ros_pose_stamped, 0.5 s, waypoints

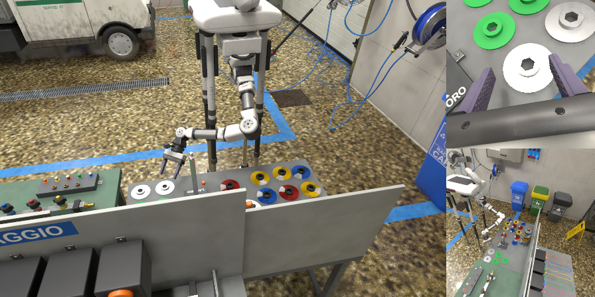R 558 -467 71, 62 -48 -62, -62 -79 0, 72. Base. Camera 1588 -380 1079, -75 15 -65, 21 98 -2
pose: {position: {x: 0.5577, y: -0.4672, z: 0.0713}, orientation: {x: 0.851, y: -0.294, z: 0.412, w: 0.140}}
gripper: {position: 0.0720}
base: {forward: 0.0000, left: 0.0000, turn_left: 0.000}

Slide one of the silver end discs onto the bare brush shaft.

pose: {position: {x: 0.5781, y: -0.4929, z: 0.0220}, orientation: {x: 0.850, y: -0.293, z: 0.414, w: 0.140}}
gripper: {position: 0.0600}
base: {forward: 0.0000, left: -0.0003, turn_left: 0.000}
